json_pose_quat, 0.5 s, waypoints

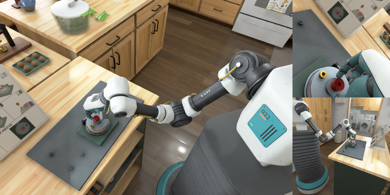R 528 -335 100, 0 0 -100, 87 -50 -1, 15, tips 11 26 124, 20 67 126, 7 45 70, -10 42 62, -22 40 56. Camera 505 149 798, -24 -59 -77, -95 31 6
{"arm": {"position": [0.528, -0.335, 0.100], "rotation": [0.002, -0.865, -0.502, 0.001], "gripper": 0.015, "thumb": [0.011, 0.026, 0.124], "index": [0.020, 0.067, 0.126], "middle": [0.007, 0.045, 0.070], "ring": [-0.010, 0.042, 0.062], "little": [-0.022, 0.040, 0.056]}}

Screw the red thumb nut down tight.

{"arm": {"gripper": 0.000, "thumb": [0.010, 0.046, 0.123], "index": [0.023, 0.048, 0.122], "middle": [0.007, 0.045, 0.069], "ring": [-0.010, 0.041, 0.061], "little": [-0.021, 0.040, 0.056]}}
